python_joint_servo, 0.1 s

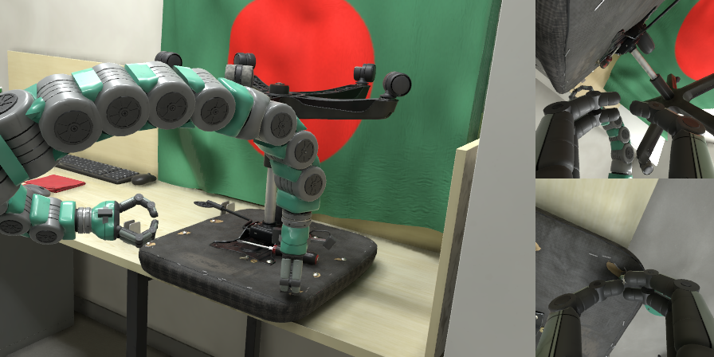R joints 12 19 15 12 -16 24 131, 650 -581 73, 1 0 -100, -96 -28 0, 0, tips 0 -10 128, 12 8 129, -12 5 129. L joints -9 17 -30 29 6 -30 -101, 681 -235 152, 58 -82 1, 58 42 70, 11, tips 0 15 130, 12 -13 131, -12 -14 131. Camera -406 -931 591, 90 36 -25, 39 -92 7
right.servo_j([0.202, 0.334, 0.259, 0.203, -0.282, 0.424, 2.294])
right.gripper.move(0.000)
right.move_thumb(0.000, -0.010, 0.128)
right.move_index(0.012, 0.008, 0.129)
right.move_middle(-0.012, 0.005, 0.129)
left.servo_j([-0.159, 0.291, -0.516, 0.512, 0.097, -0.529, -1.757])
left.gripper.move(0.011)
left.move_thumb(0.000, 0.015, 0.130)
left.move_index(0.012, -0.013, 0.131)
left.move_middle(-0.012, -0.014, 0.131)

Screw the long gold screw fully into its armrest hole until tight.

right.servo_j([0.173, 0.339, 0.279, 0.194, -0.290, 0.430, 2.580])
right.move_thumb(0.000, -0.009, 0.129)
right.move_index(0.012, 0.007, 0.130)
right.move_middle(-0.012, 0.005, 0.130)
left.move_index(0.012, -0.014, 0.131)
